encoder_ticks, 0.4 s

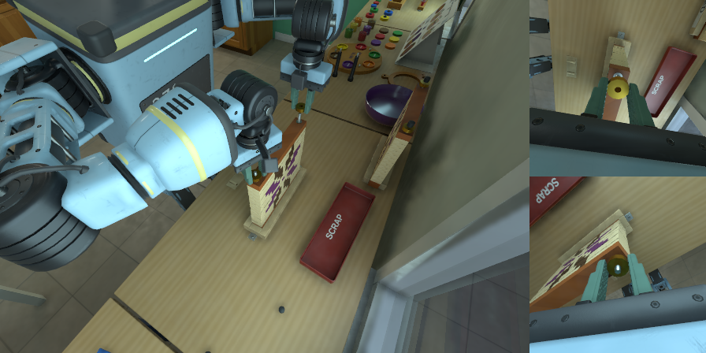R joints 110 33 -91 111 98 -90 -80, 406 -112 286, 0 1 -100, -39 -92 -1, 29. L joints 103 33 -78 111 96 -102 -12, 403 124 316, 0 0 -100, 100 0 0, 28. Torso joints 500. Base. Camera 600 -377 733, -31 49 -81, 86 51 -2
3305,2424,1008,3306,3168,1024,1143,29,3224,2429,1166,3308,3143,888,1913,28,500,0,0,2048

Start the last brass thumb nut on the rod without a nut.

3304,2423,1007,3305,3167,1025,1142,0,3221,2424,1155,3306,3137,898,1914,0,501,0,0,2048
